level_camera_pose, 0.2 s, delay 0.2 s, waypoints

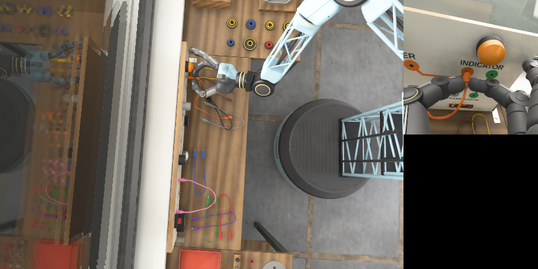R -24 1292 342, -94 29 16, 12 -14 98, 3, tips 0 -21 159, 30 94 177, 0 6 161, -30 95 176. Base. Camera 1467, 1 100 9, 100 -1 0
R494823335406529516512486598003t500500500i500500500m500500500r500500500 B500500500

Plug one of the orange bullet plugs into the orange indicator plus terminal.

R493824336402516513511486598000t500522486m500470475r500499500
